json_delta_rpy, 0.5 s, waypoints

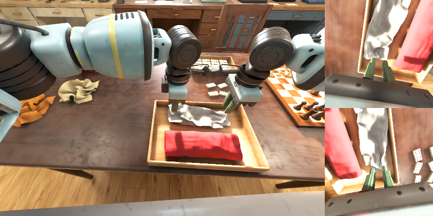R 480 -249 84, 1 1 -100, 100 -9 1, 20. L 498 -61 84, 1 0 -100, -100 10 -1, 20. Base. Head -3 52. Camera 225 -4 422, 61 -3 -79, -5 -100 0

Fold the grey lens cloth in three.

{"right": {"position": {"x": -1.4, "y": 1.8, "z": -2.5}, "rotation": {"roll": 0.0, "pitch": 0.6, "yaw": -1.5}, "grip": 0.21}, "left": {"position": {"x": 3.7, "y": -1.5, "z": -2.6}, "rotation": {"roll": 0.2, "pitch": 0.4, "yaw": 0.4}, "grip": 0.22}}
